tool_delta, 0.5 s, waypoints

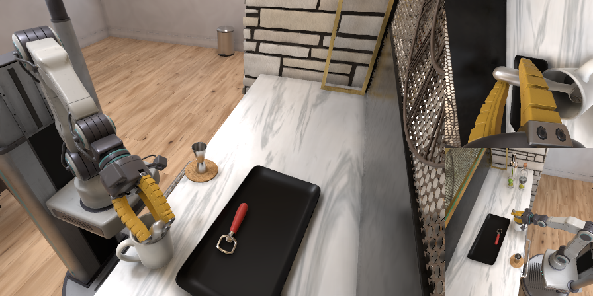R -129 440 314, 59 47 -66, -64 77 -3, 37. Camera 1489, -2 62 78, 100 3 0

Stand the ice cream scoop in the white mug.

R500500500500500500518
